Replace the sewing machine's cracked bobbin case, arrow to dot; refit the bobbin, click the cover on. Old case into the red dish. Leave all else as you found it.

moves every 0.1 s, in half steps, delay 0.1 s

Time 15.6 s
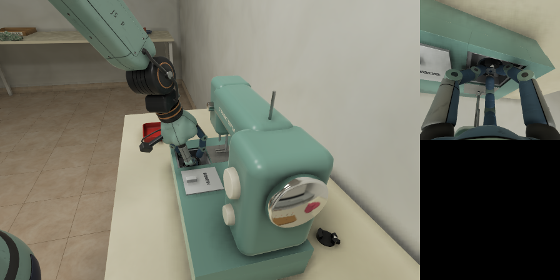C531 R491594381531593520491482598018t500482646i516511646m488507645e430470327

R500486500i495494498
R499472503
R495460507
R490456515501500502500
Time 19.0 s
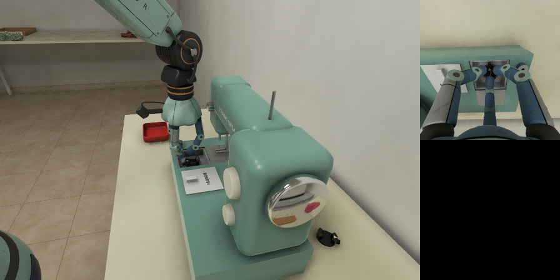C531 R484586379500600500530500595016t500484647i513508647m486507646e433472330

R503502501
R505512502500496500500
R508524502500492500500
R508530502500492500500
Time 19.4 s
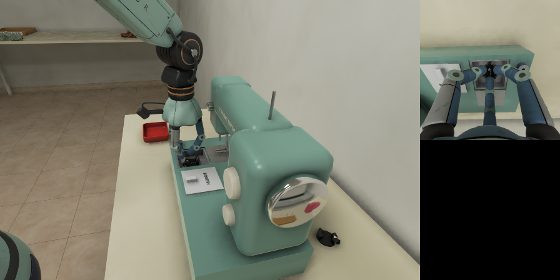C531 R485587379500600500529500596017t500484647i514508647m486508647e434473330

R504530500
R500522500
R499514498t500505500i495497500m504498500
R499508498
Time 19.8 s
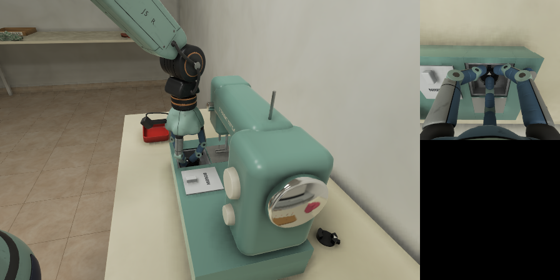C531 R486593379500600500526500597017t500484647i514508647m486508647e437475333

R500506500t500505500i495497500m505498500
Rt500502499i498498499m502499499
Rt500505497i495496496m506497496
Rt500508496i491494495m510495494
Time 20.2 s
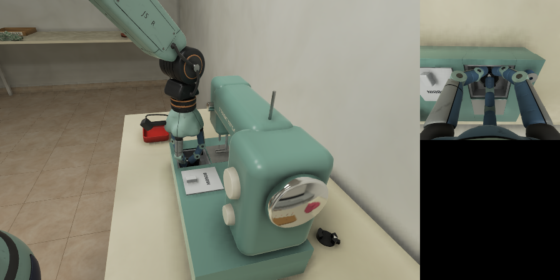C531 R485594379500600500526500597010t500487647i510507647m488506647e437475333

Rt500509495i490494494m512494493
R500500500m511494494
R500488500
R501470502
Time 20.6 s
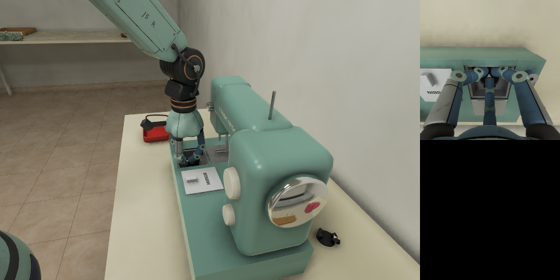C531 R485594379500600500526500597008t500488646i509506646m488506646e437475333

R492454506504502498500
R482448517511508494500
R460458535522516490500
R441472554535526488500i491497496m511493494
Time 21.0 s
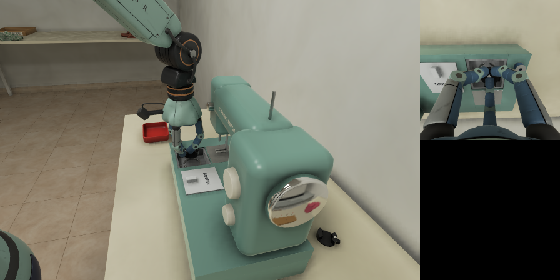C531 R484586381502600503528496596008t500489646i509505646m489506646e432472329

R434478563541532487500
R437480568544536490500
R452482580543538495500
R471486595538540503500
